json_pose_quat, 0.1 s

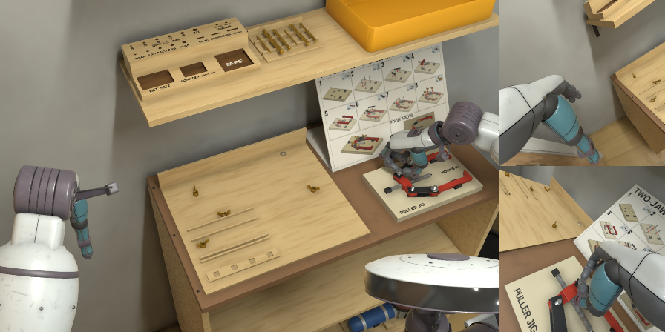R 693 -348 47, -1 0 -100, 87 50 -1, 2, tips 24 41 133, 27 72 135, 9 54 86. L 644 495 317, 0 0 -100, -100 0 0, 119, tips 22 14 152, 30 -130 154, 6 -130 154. Base. Camera -136 444 1195, 64 -26 -72, -40 -92 -2
{"right": {"position": [0.693, -0.348, 0.047], "rotation": [0.002, -0.501, -0.865, 0.002], "gripper": 0.002, "thumb": [0.024, 0.041, 0.133], "index": [0.027, 0.072, 0.135], "middle": [0.009, 0.054, 0.086]}, "left": {"position": [0.644, 0.495, 0.317], "rotation": [0.001, 0.708, -0.707, -0.001], "gripper": 0.119, "thumb": [0.022, 0.014, 0.152], "index": [0.030, -0.130, 0.154], "middle": [0.006, -0.130, 0.154]}, "base": [0.000, 0.000, 0.000]}

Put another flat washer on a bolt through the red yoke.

{"right": {"position": [0.693, -0.348, 0.045], "rotation": [0.002, -0.501, -0.866, 0.002], "gripper": 0.000, "thumb": [0.024, 0.043, 0.132], "index": [0.027, 0.069, 0.134]}}
